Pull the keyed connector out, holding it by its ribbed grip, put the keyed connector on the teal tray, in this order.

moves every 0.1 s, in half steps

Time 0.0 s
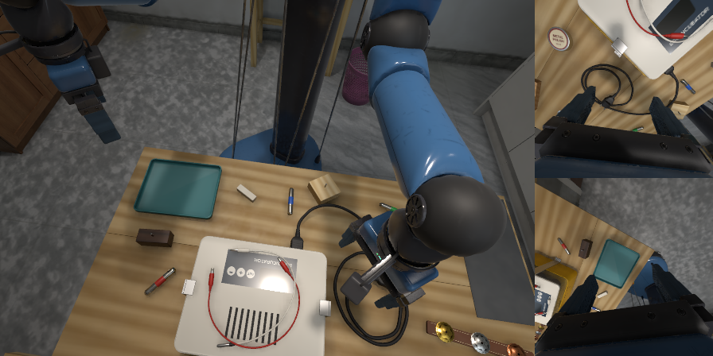C560 R429599334499600495449504586094e454566409 L544617272499600497458502591094e553567353

hold
B499503500
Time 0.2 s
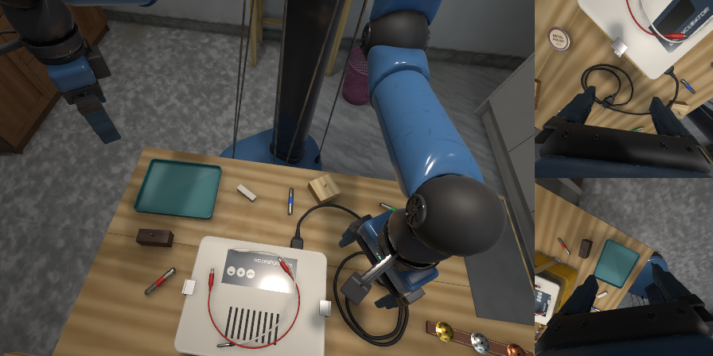C560 R429599334499600495449504586094e454566409 L544617272499600497458503591094e553567353

B498512500
B497524500
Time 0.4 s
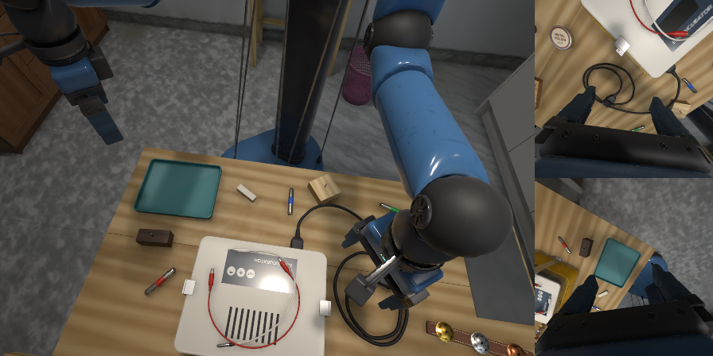C560 R431599333499600494449504586094e456566408 L546617271499600496458503591094e555567352

B495534500
B494540500
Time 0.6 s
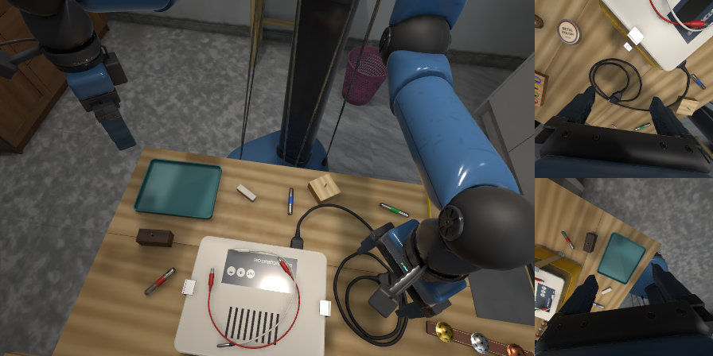C560 R439599330499600495449504586094e463566405 L554617267499600496458503591094e562567349

B493543500
B493541500
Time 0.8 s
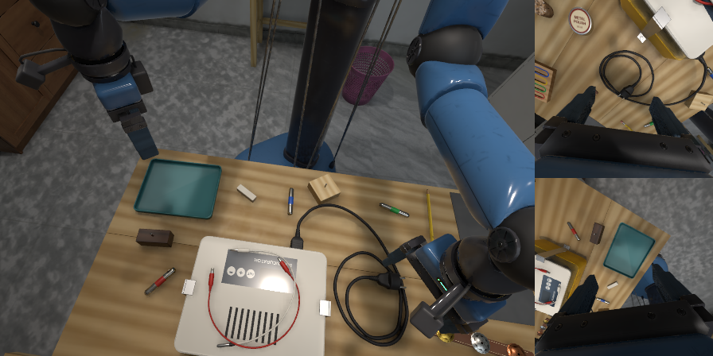C560 R449599325498600495449504586094e472566401 L565618263499600497458502591094e571567345

B494536499
B496528499
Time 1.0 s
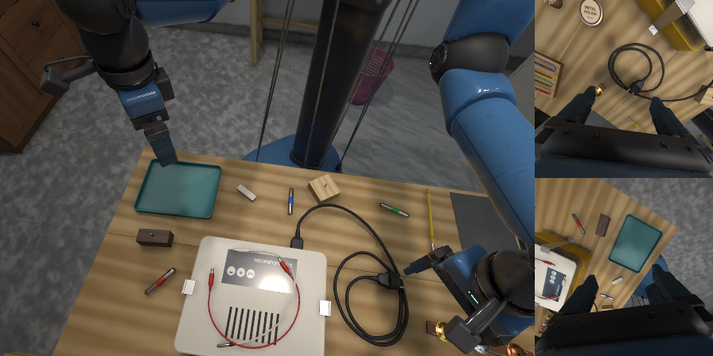C560 R457598322498600495449503586094e480566398 L572618260498600497458502591094e578567342

B498517500
hold
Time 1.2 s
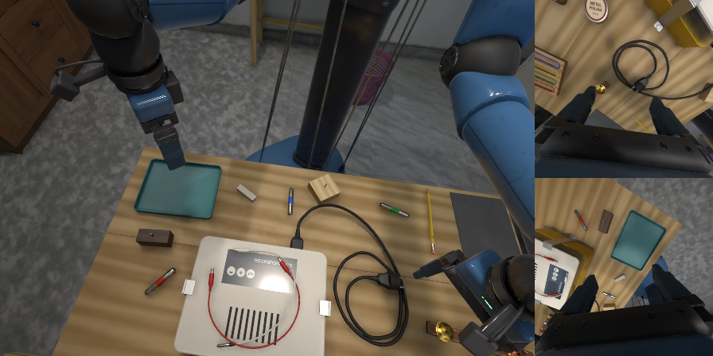C560 R459599321498600495449503586094e484566396 L574618259498600497458502591094e582567340

hold
hold
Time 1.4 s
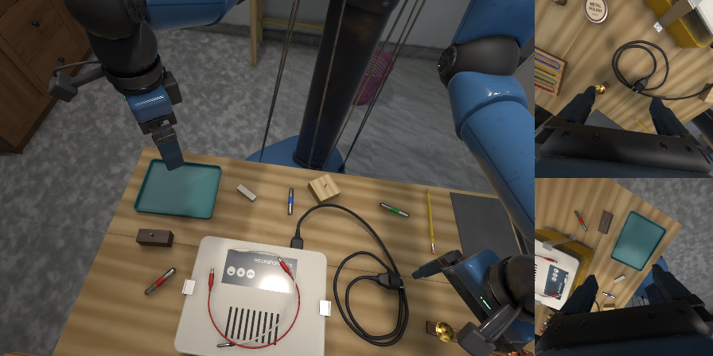C560 R458599321498600495449504586094e484566396 L574617259499600497458502591094e582567340

hold
hold
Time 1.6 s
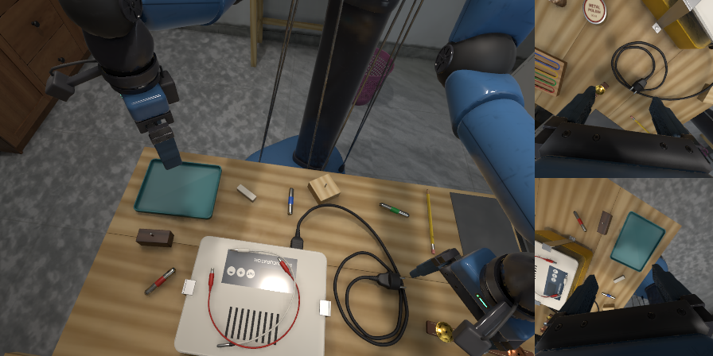C560 R457599322499600495450504586094e483566396 L573617259499600497458503591094e582567340

hold
hold
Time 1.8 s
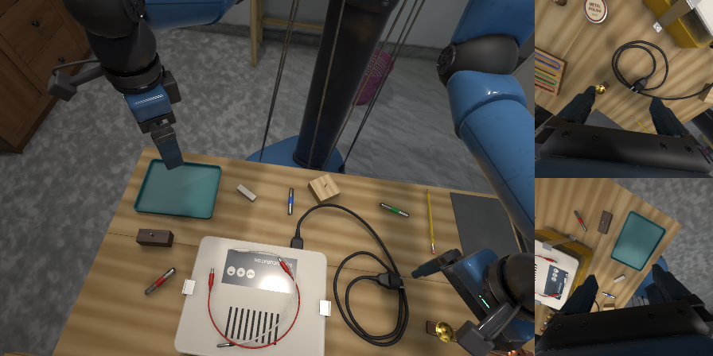C560 R458599321499600495449504586094e483566396 L574617259499600497458502591094e582567340

R500500500 L500500500
hold
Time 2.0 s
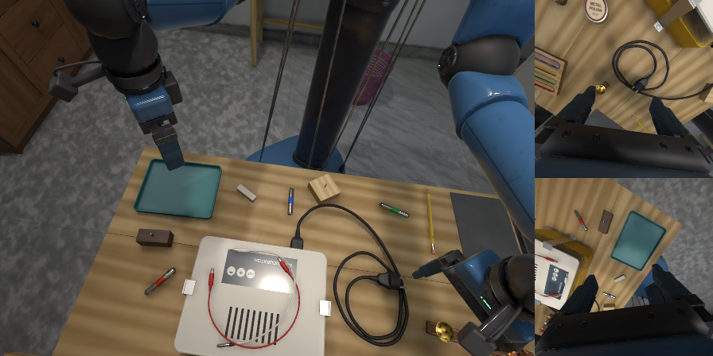C560 R458599321498600495449504586094e484566396 L574617259499600497458502591094e582567340

hold
R508504500497496503500
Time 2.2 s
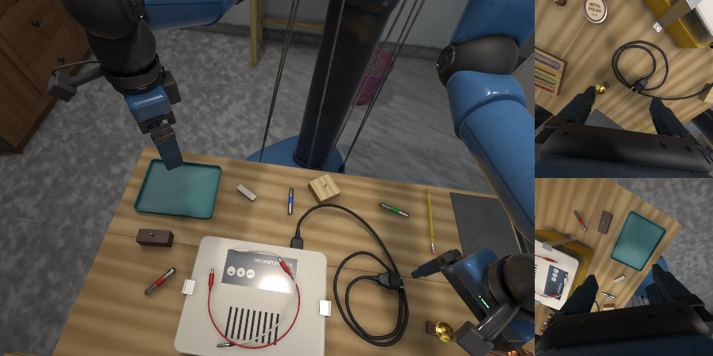C560 R458599321498600494449504586094e484566396 L573617259499600497458503591094e582567340

R522510496493492505496
R539518492490488508500
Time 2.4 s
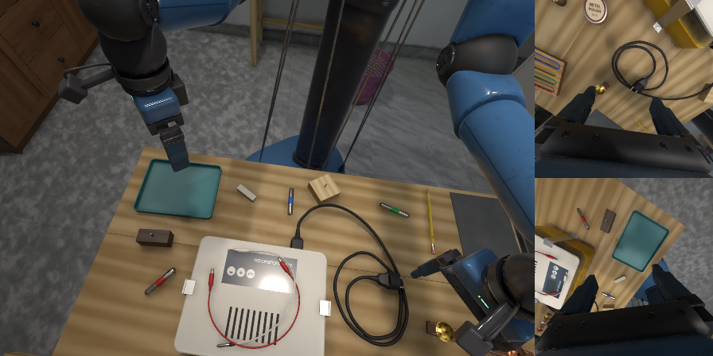C560 R461601321496600491446505584094e485567398 L573617259499600497458503591094e582567340

R552524490486484509492
R562530488485480511500
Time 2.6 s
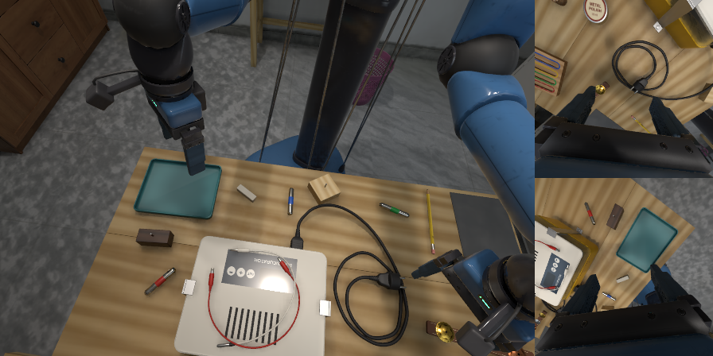C560 R468604319493599486440507580086e488568401 L573617259499600497458502591094e582567340

R569532487481476512493
R573534485479476514500
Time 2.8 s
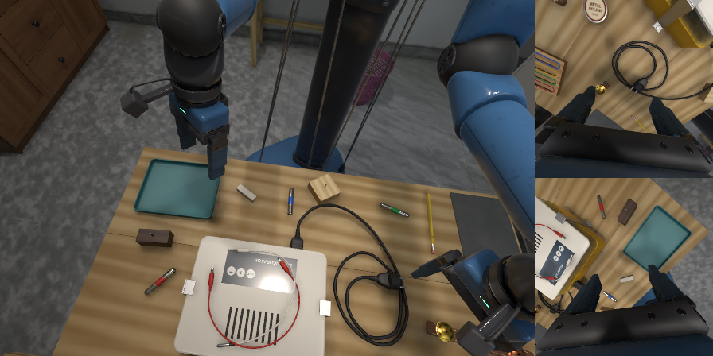C560 R475607318490597478432510573082e491569406 L573617259499600497458502591094e582567340

R573536485479476514496
R574536483479474514500
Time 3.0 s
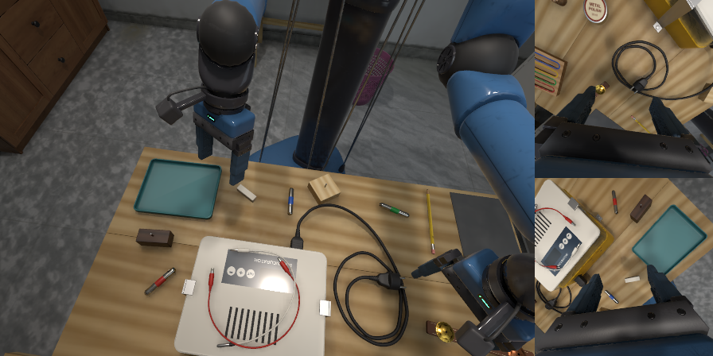C560 R484611316487594470425511566078e493570411 L573617259499600497458503591094e582567340

R576534485481474512496
R574534486481476512500
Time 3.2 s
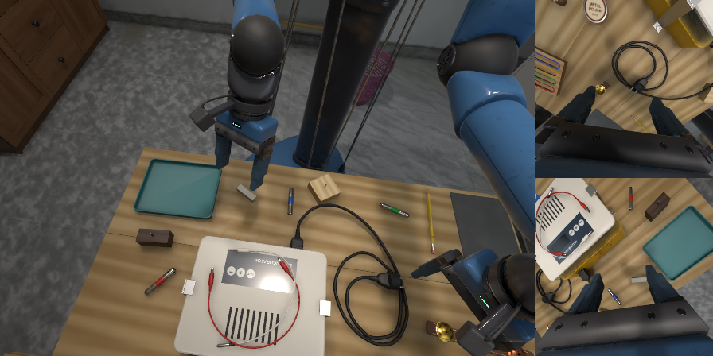C560 R492615314486591462419511557074e495571415 L573617259499600497458502591094e582567340

R574536486479476514495
R576534485479476514500
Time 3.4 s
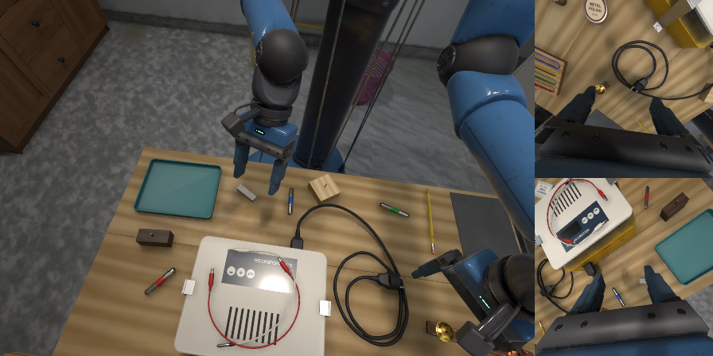C560 R500619313484587454413510549069e495571418 L573617259499600497458502591094e582567340

R574534483481474512496
R573534482481474512500
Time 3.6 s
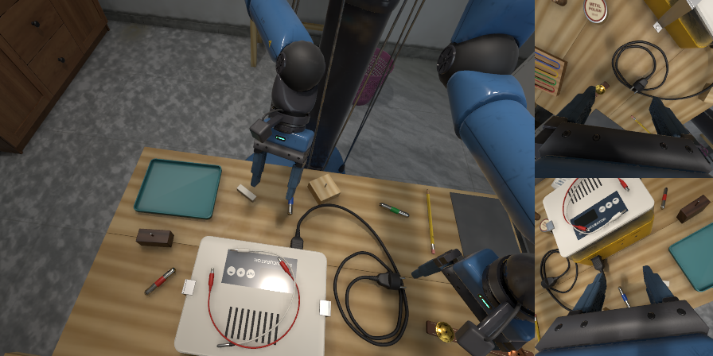C560 R508623311485583446408509539065e496571419 L573617259499600497458503591094e582567340

R568536481479476514497
R561538477479476514500
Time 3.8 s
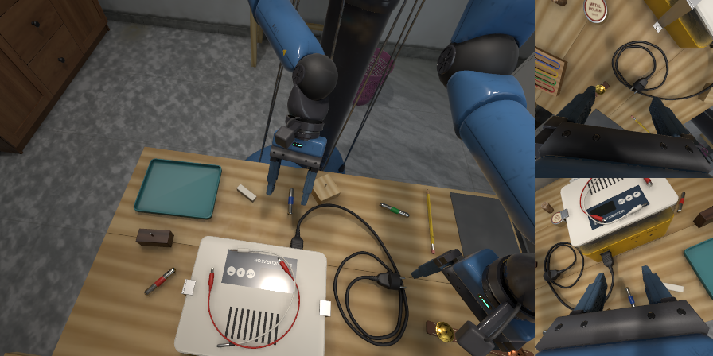C560 R514626309485579440406507532062e496571419 L573617259499600497458503591094e582567340

R551538470481476512497
R531536463482478511500
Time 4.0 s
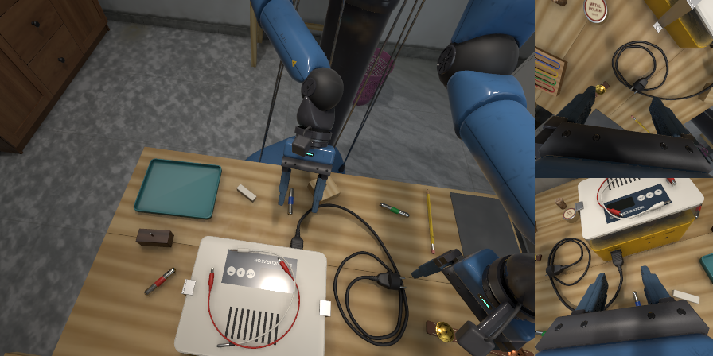C560 R521631305488572432402503521059e498571418 L573617259499600497458503591094e582567340

R512532463486482509500
R501524469490486505500
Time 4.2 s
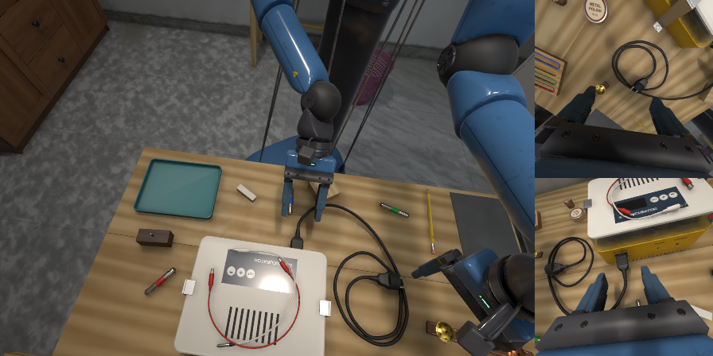C560 R522635301490569428401501515059e499571415 L573617259499600497458503591094e582567340

R497516479494492503500
R498508490496496502500
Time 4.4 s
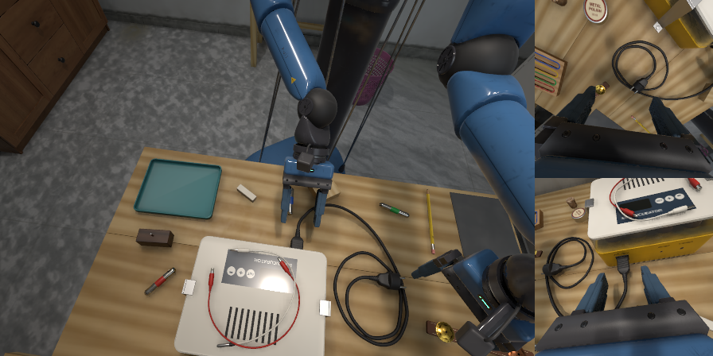C560 R522636299491567426401500512059e499570413 L573617259499600497458502591094e582567340

R499502499
R499500501500500500500
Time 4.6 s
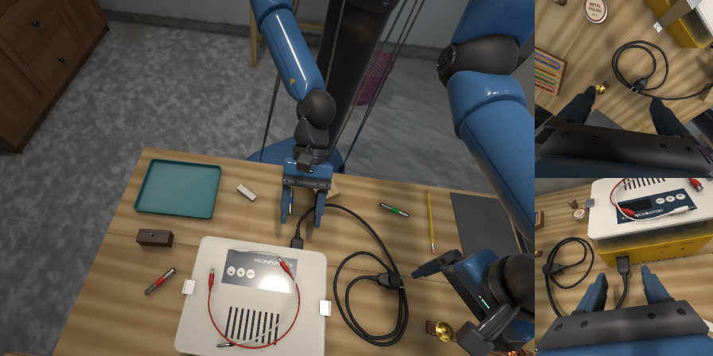C560 R522636299492567426401500512059e499570413 L573617259499600497458502591094e582567340

hold
R499500499500500500497
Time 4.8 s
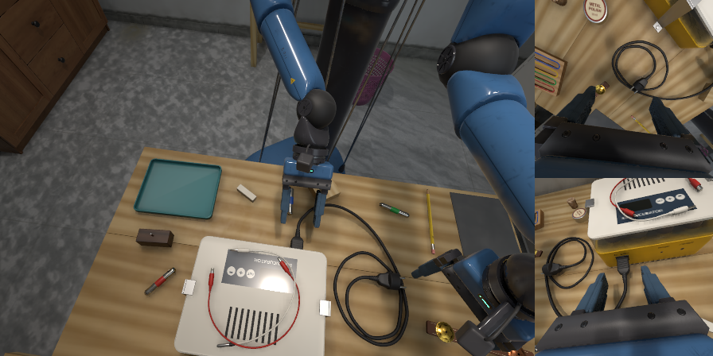C560 R522636299492567426401500512059e499570413 L573617259499600497458503591094e582567340

R500506492500502500500
R499514483500502500491
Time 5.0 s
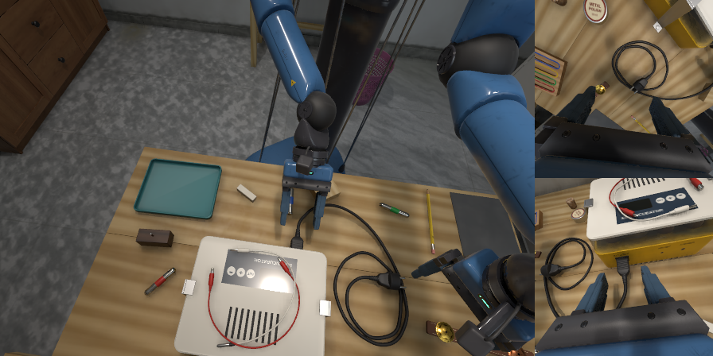C560 R521637298491567426401500512053e500570412 L573617259499600497458503591094e582567340

R499524475500502500500
R497530470500502500495
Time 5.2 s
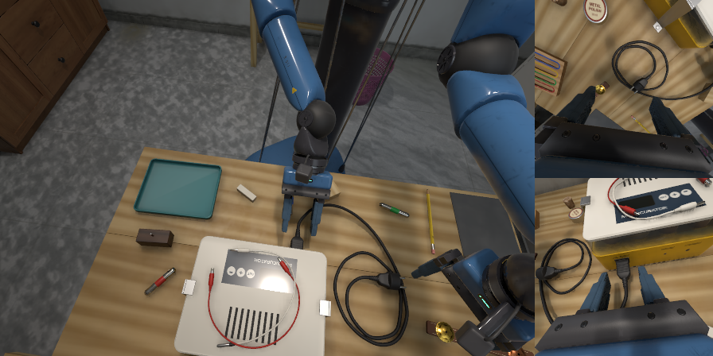C560 R521641295490567426401500513045e501569408 L573617259499600497458503591094e582567340

R497528470
R497524473
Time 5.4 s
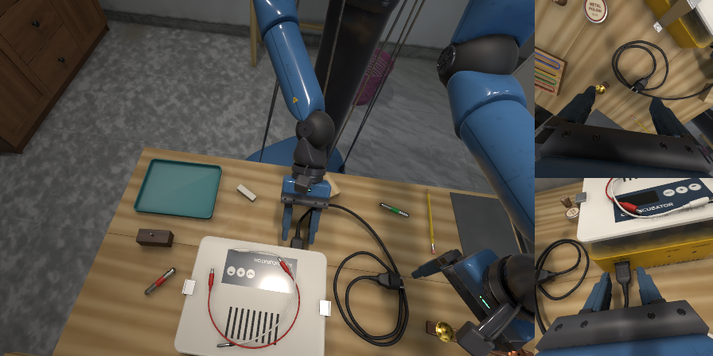C560 R521643292490567426401500513045e502568403 L573617259499600497458503591094e582567340

R497520479
R498514487
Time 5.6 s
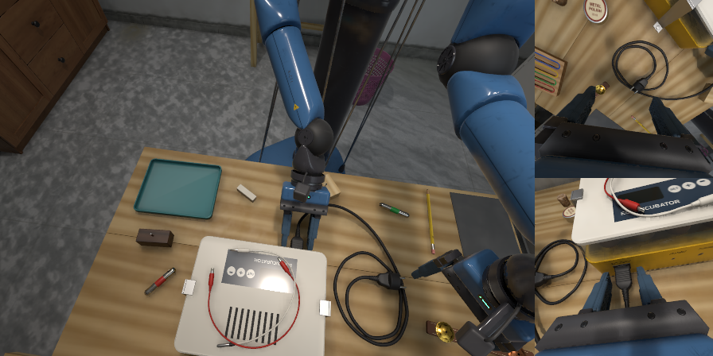C560 R521646289490567426401500513045e504567399 L573617259499600497458502591094e582567340

R500508494
R499502499500502500497
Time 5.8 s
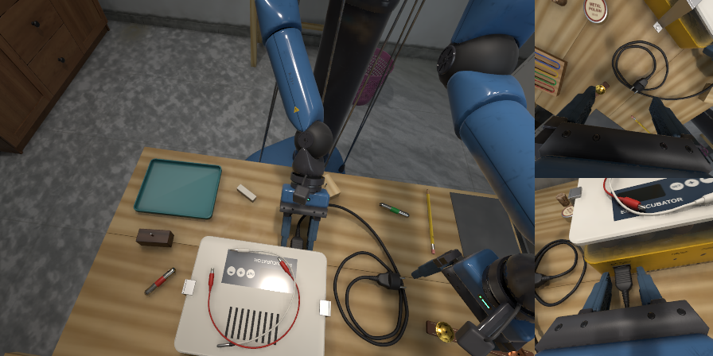C560 R521646289490567426401500513045e504566397 L573617259499600497458502591094e582567340

hold
hold
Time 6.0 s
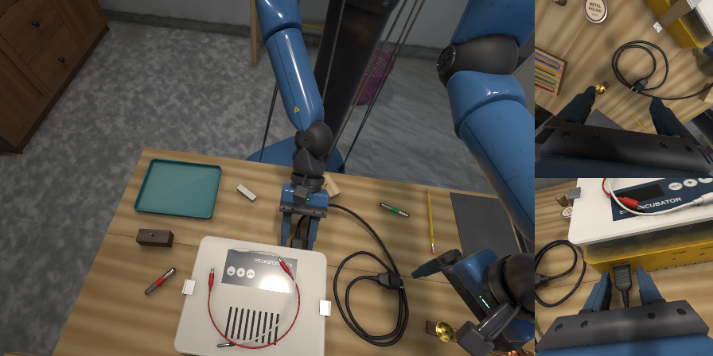C560 R520646289490567426401500514045e504566397 L573617259499600497458502591094e582567340

R500500500500500500460
R500500500500500500460
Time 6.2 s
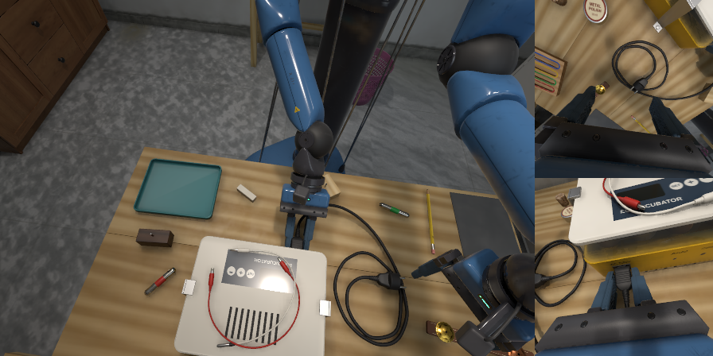C560 R521646289490567426401500514027e504566397 L573617259499600497458502591094e582567340

hold
hold
hold
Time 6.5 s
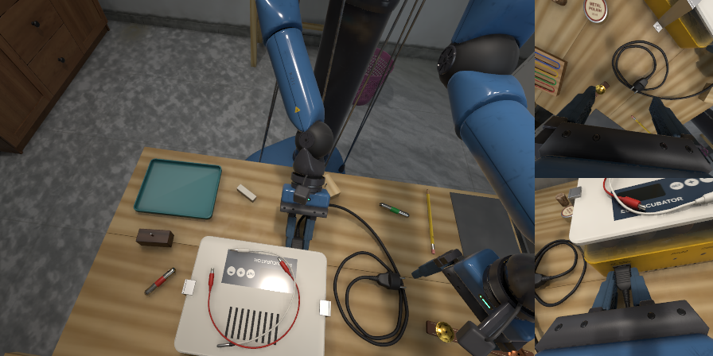C560 R521646289490567426401500514026e504566397 L574617259499600497458502591094e582567340

R499498507
R501498514
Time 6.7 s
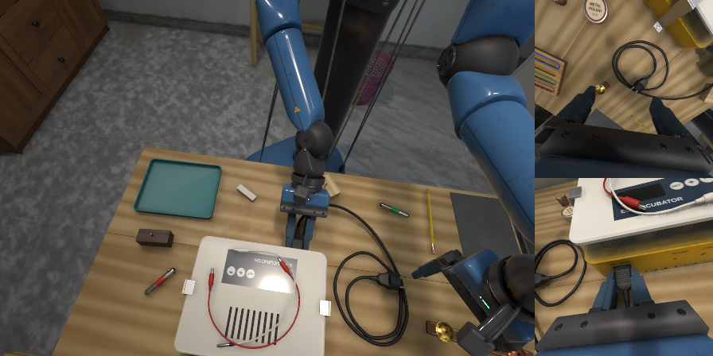C560 R521646289490567426401500514026e504566397 L573618259499600497458502591094e582567340

R501500523
R502500531
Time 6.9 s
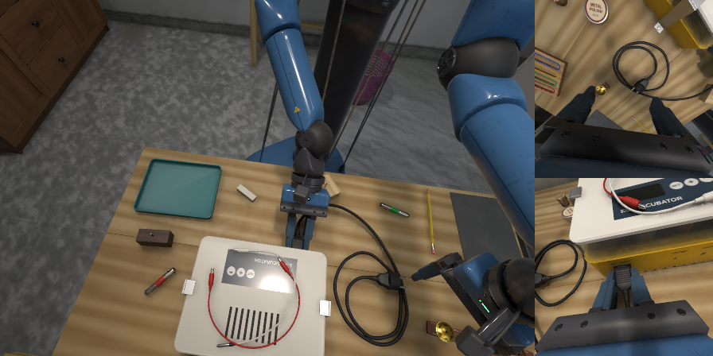C560 R521647289490566426401501514026e504567398 L573618258499600497458502591094e582567340

R504498541
R504498547
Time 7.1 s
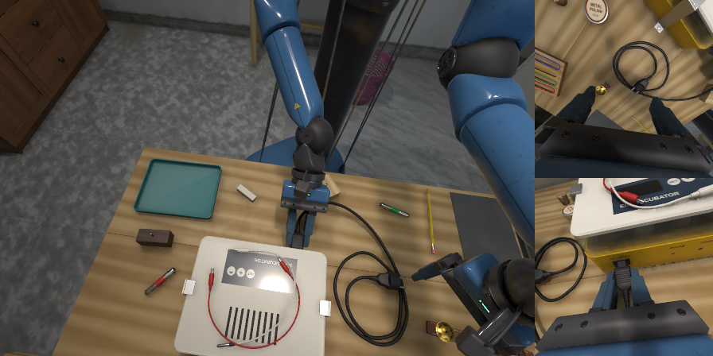C560 R521647291490566426401500514026e503568401 L573618258499600497458502591094e582567340

R504498544
R503498527
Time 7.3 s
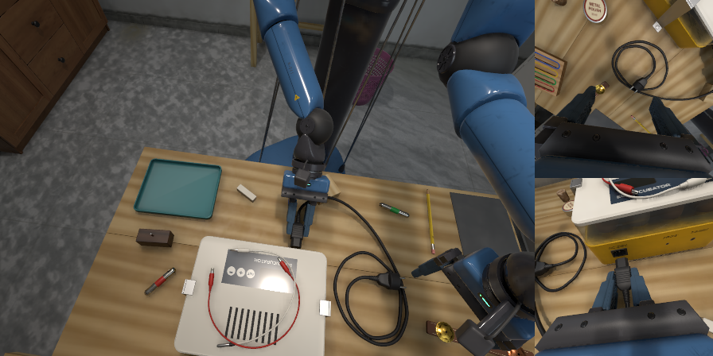C560 R521646298490567426401500514026e502569405 L573617260499600496458503591094e582567340

R502502510
hold
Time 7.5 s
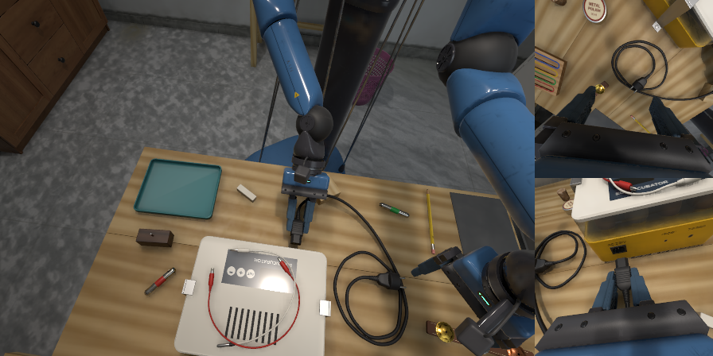C560 R522646298490567426401500514026e502569407 L573617260499600497458503591094e582567340

hold
hold
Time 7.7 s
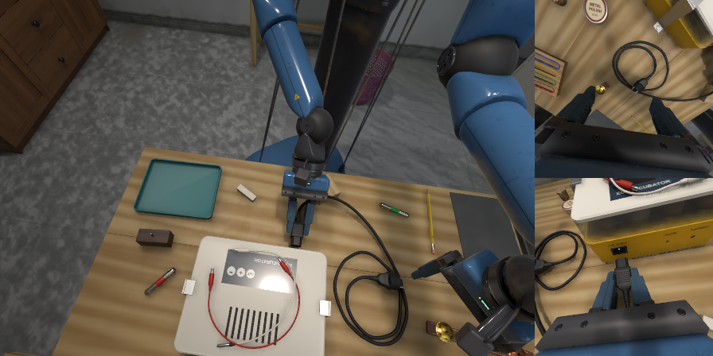C560 R522647298490567426401500514026e502569407 L573618259499600497458502591094e582567340

hold
hold
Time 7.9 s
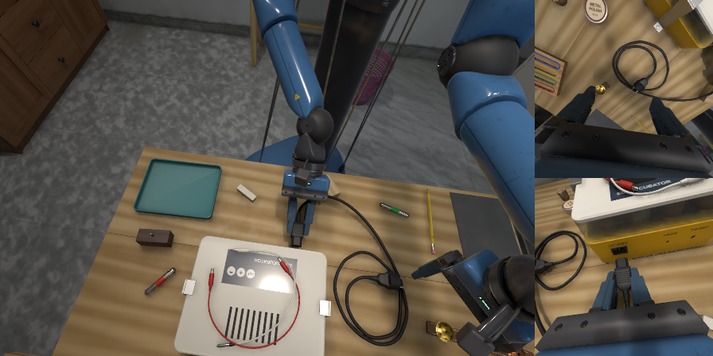C560 R522647298490567426401500514026e502569406 L573617259499600497458502591094e582567340

R500498506
R502498504
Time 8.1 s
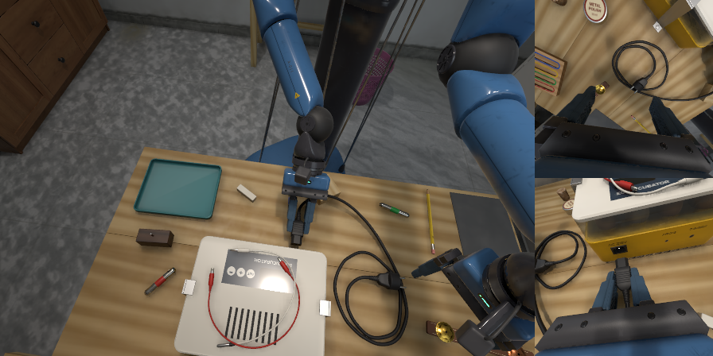C560 R522646299490567426401500514026e502569407 L573617259499600497458503591094e582567340

hold
hold
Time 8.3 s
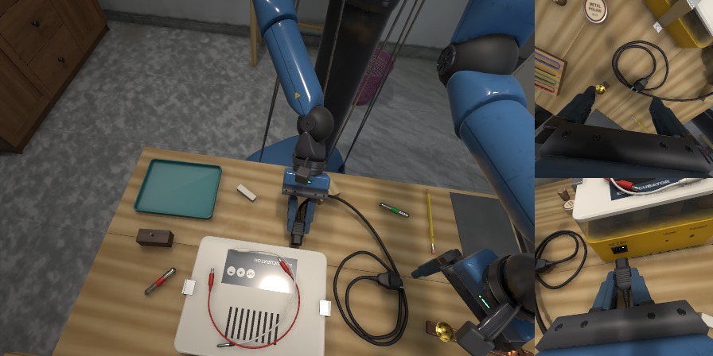C560 R522646298490567426401500514026e502569407 L573617259499600497458502591094e582567340

hold
hold
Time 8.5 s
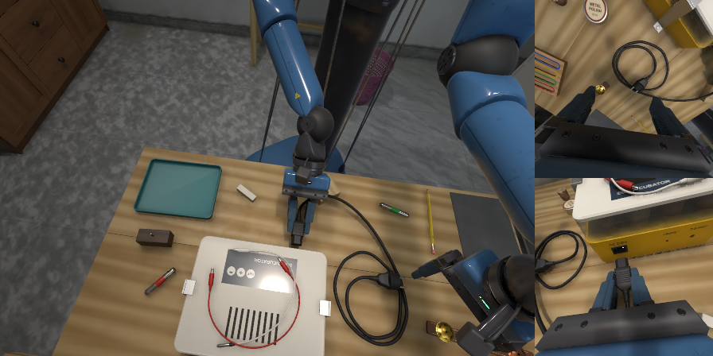C560 R522646298490567426401500514026e502569407 L573617259499600497458502591094e582567340

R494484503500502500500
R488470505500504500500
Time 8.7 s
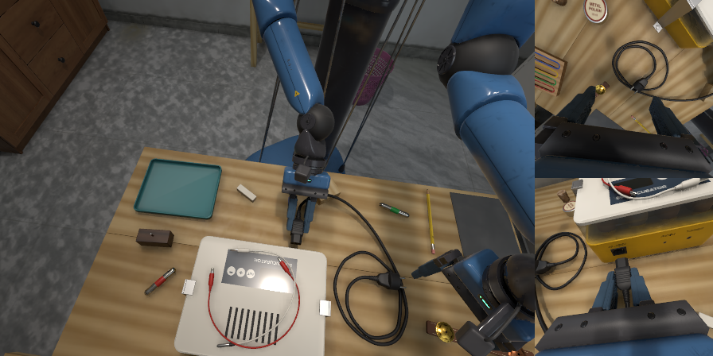C560 R521644299489567426401500515026e501569408 L573617259499600497458502591094e582567340

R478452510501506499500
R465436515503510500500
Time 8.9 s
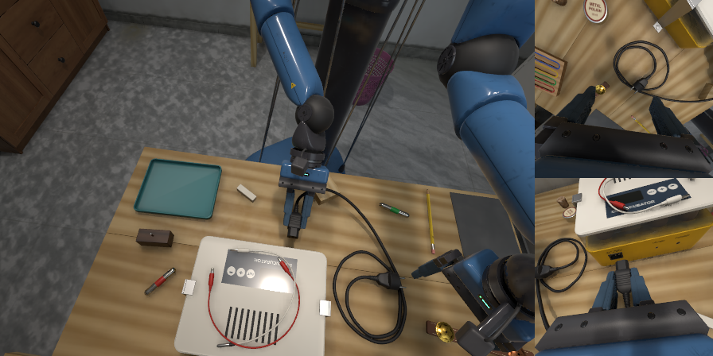C560 R518638300487567427402501518026e500570411 L573617259499600497458502591094e582567340

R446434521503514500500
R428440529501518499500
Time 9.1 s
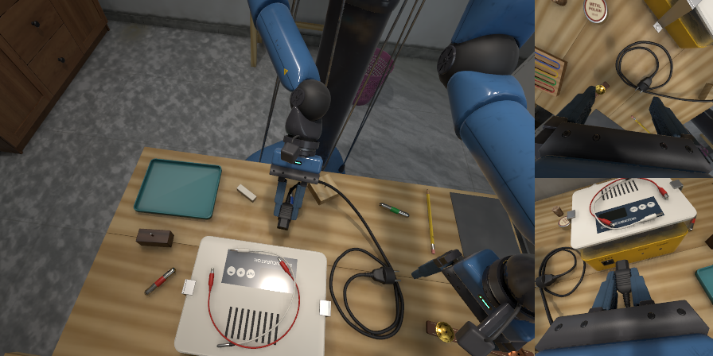C560 R512631303483568429403501524026e497571416 L573617259499600497458502591094e582567340

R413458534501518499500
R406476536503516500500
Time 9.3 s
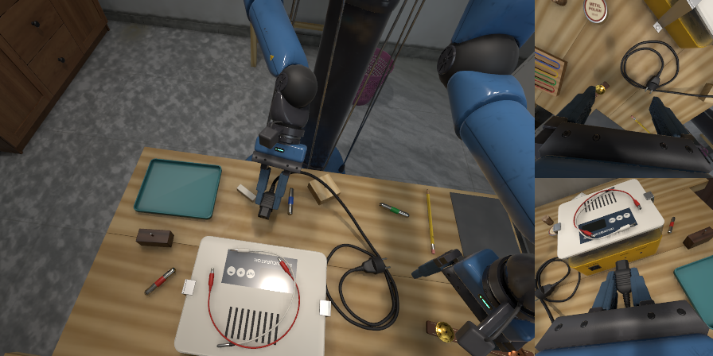C560 R501627307479569431405501530026e495572422 L573617259499600497458502591094e582567340

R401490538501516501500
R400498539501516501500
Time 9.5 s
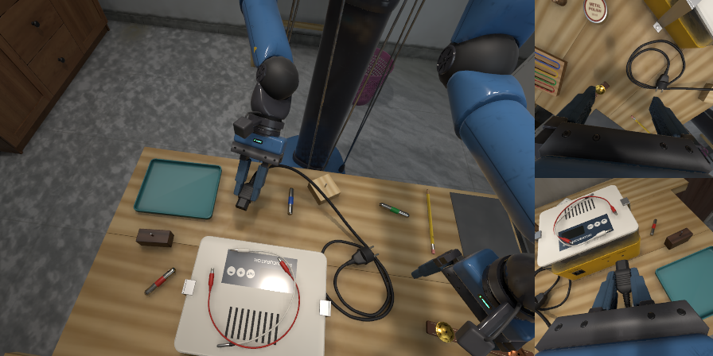C560 R490626311475570433407501536026e494572427 L573617259499600497458502591094e582567340

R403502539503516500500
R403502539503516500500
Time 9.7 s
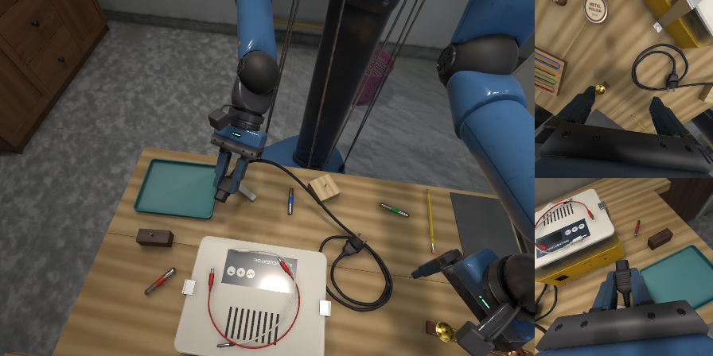C560 R480627315471570435409501541026e494572431 L573617259499600497458502591094e582567340

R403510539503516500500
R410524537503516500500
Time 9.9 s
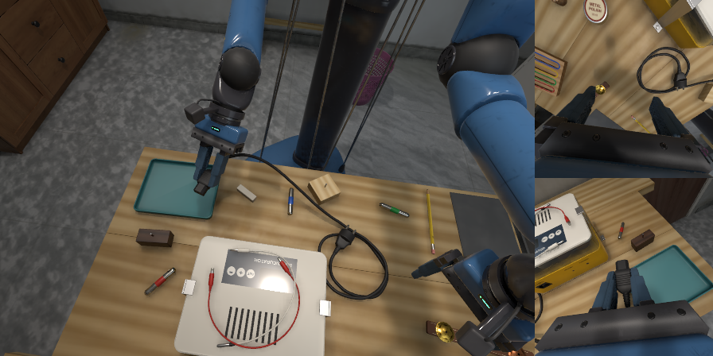C560 R469628319468571437411501547026e494571434 L573617259499600497458502591094e582567340

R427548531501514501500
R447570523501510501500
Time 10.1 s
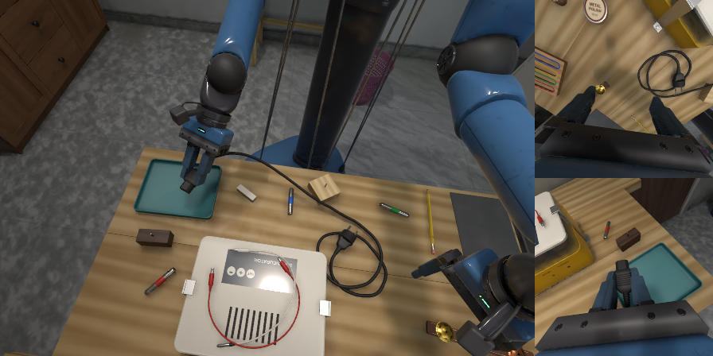C560 R462635322465571439414500551026e495571434 L573617259499600497458503591094e582567340

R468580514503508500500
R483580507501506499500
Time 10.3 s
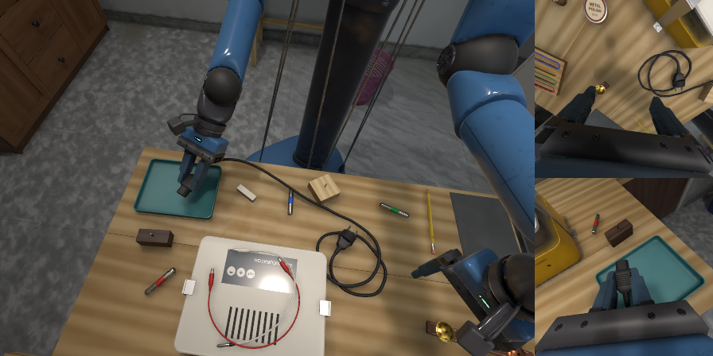C560 R459644323463572441415500553026e495571432 L573617259499600497458503591094e582567340

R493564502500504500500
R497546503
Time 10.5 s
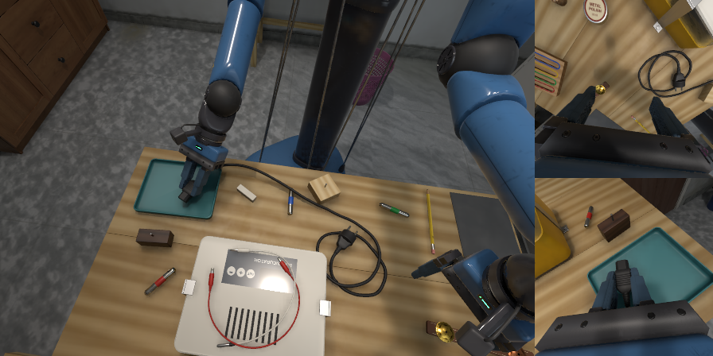C560 R458650323462572441416500554026e494572428 L573617259499600497458502591094e582567340

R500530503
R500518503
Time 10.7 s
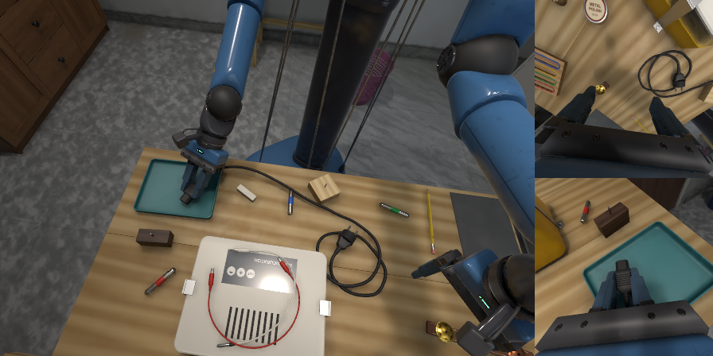C560 R458653324462572441416500554026e494572427 L573617259499600497458502591094e582567340

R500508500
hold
